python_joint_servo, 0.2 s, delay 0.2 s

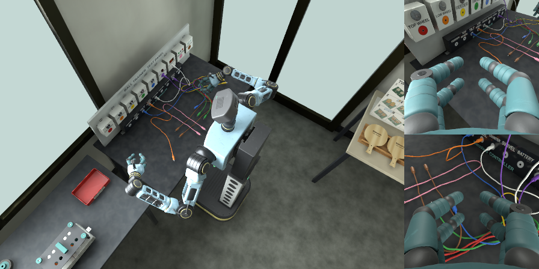R joints -37 59 29 113 112 -55 26, 426 -324 135, 49 67 -55, 80 -59 0, 22, tips 19 -19 131, 19 19 131, -19 20 131, -19 -19 131. L joints -19 38 48 119 104 -85 41, 402 358 255, 59 -69 -43, -76 -65 0, 22, tips 19 19 131, 19 -19 131, -19 -19 131, -19 19 131. Torso joints 664. Base. Camera -206 664 1731, 24 -39 -89, -82 -57 3
right.servo_j([-0.650, 1.035, 0.511, 1.971, 1.955, -0.962, 0.451])
right.gripper.move(0.022)
right.move_thumb(0.019, -0.019, 0.131)
right.move_index(0.019, 0.019, 0.131)
right.move_middle(-0.019, 0.020, 0.131)
right.move_ring(-0.019, -0.019, 0.131)
left.servo_j([-0.329, 0.669, 0.842, 2.078, 1.822, -1.480, 0.717])
left.gripper.move(0.022)
left.move_thumb(0.019, 0.019, 0.131)
left.move_index(0.019, -0.019, 0.131)
left.move_middle(-0.019, -0.019, 0.131)
left.move_ring(-0.019, 0.019, 0.131)
torso.move(0.664)
base.move(0.000, 0.000, 0.000)

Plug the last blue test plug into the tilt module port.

right.servo_j([-0.376, 0.943, 0.215, 1.681, 2.196, -1.222, -0.022])
right.move_ring(-0.019, -0.020, 0.131)
left.move_index(0.019, -0.020, 0.131)
left.move_ring(-0.019, 0.020, 0.131)
